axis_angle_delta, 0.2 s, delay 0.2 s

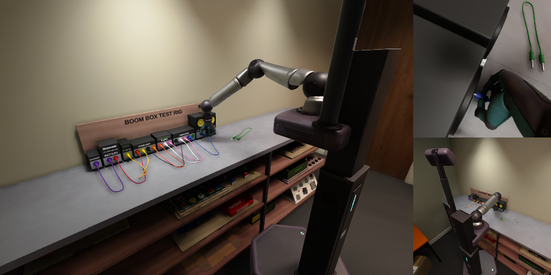R 680 161 30, 28 44 -85, -3 -88 -47, 1, tips 18 35 106, 18 57 108, 7 45 62, -10 44 56, -22 42 50. Base. Camera -317 828 515, 76 -53 -38, -58 -81 -3

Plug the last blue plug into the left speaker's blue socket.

position: 1.3 0.0 0.1; rotation: 0.11 0.43 -0.90 2.4; gripper: 0.0; thumb: 0.3 2.0 -1.2; index: 0.5 -2.0 -1.4; middle: 0.0 0.0 0.0; ring: 0.0 0.0 0.0; little: 0.0 0.0 0.0
base: 0.0 0.0 0.0
